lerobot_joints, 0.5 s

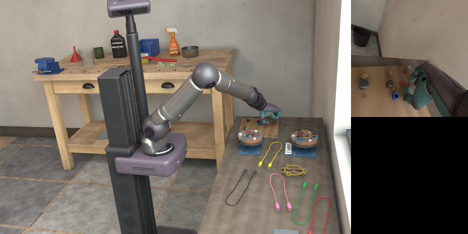R joints 11 46 60 103 -82 21 47, 508 343 11, 8 9 -99, 66 74 11, 3, tips 18 34 106, 18 60 108, 7 43 74, -10 40 66, -21 39 60. Torso joints 571. Base. Camera 662 -1427 829, -31 87 -39, 95 29 -10
{"j1.pos": 10.9, "j2.pos": 45.7, "j3.pos": 59.6, "j4.pos": 102.5, "j5.pos": -81.7, "j6.pos": 21.2, "j7.pos": 47.3, "grip.pos": 3, "thumb_x.pos": 17.6, "thumb_y.pos": 33.6, "thumb_z.pos": 106.3, "index_x.pos": 18.0, "index_y.pos": 60.0, "index_z.pos": 108.5, "middle_x.pos": 6.7, "middle_y.pos": 43.3, "middle_z.pos": 73.7, "ring_x.pos": -9.8, "ring_y.pos": 40.3, "ring_z.pos": 65.8, "little_x.pos": -21.5, "little_y.pos": 38.7, "little_z.pos": 59.7, "t1.pos": 570.8, "forward.pos": 0.0, "left.pos": 0.0, "turn_left.pos": 0.0}

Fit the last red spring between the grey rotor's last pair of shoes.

{"j1.pos": 10.6, "j2.pos": 46.1, "j3.pos": 59.2, "j4.pos": 102.6, "j5.pos": -83.2, "j6.pos": 21.1, "j7.pos": 48.7, "grip.pos": 0, "thumb_x.pos": 17.6, "thumb_y.pos": 35.5, "thumb_z.pos": 105.5, "index_x.pos": 18.9, "index_y.pos": 53.7, "index_z.pos": 107.1, "middle_x.pos": 6.7, "middle_y.pos": 43.3, "middle_z.pos": 73.8, "ring_x.pos": -10.4, "ring_y.pos": 40.0, "ring_z.pos": 65.5, "little_x.pos": -21.3, "little_y.pos": 38.7, "little_z.pos": 59.7, "t1.pos": 570.8, "forward.pos": 0.0, "left.pos": 0.0, "turn_left.pos": 0.0}
